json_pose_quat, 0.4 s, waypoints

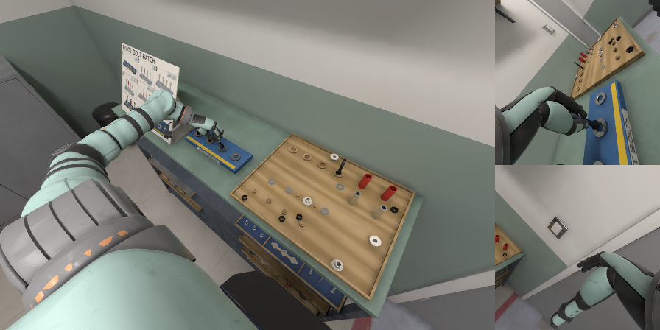R 405 -350 507, 0 0 -100, 100 0 0, 81, tips 13 -10 103, 18 89 104, 3 90 105. L 416 505 83, 26 -14 -96, -52 81 -26, 2, tips 13 -32 105, 20 -46 105, 5 -48 106. Base. Head 40 47. Camera 98 52 582, 45 44 -77, 64 -76 -6
{"right": {"position": [0.405, -0.350, 0.507], "rotation": [0.001, -0.707, -0.707, 0.001], "gripper": 0.081, "thumb": [0.013, -0.010, 0.103], "index": [0.018, 0.089, 0.104], "middle": [0.003, 0.090, 0.105]}, "left": {"position": [0.416, 0.505, 0.083], "rotation": [0.105, -0.286, 0.947, -0.105], "gripper": 0.002, "thumb": [0.013, -0.032, 0.105], "index": [0.020, -0.046, 0.105], "middle": [0.005, -0.048, 0.106]}, "base": [0.000, 0.000, 0.000], "head": [0.701, 0.819]}

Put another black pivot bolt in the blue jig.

{"right": {"position": [0.405, -0.351, 0.507], "rotation": [0.002, -0.707, -0.707, 0.000]}, "left": {"position": [0.416, 0.505, 0.076], "gripper": 0.000, "thumb": [0.013, -0.038, 0.103], "index": [0.020, -0.045, 0.105], "middle": [0.005, -0.045, 0.104]}}
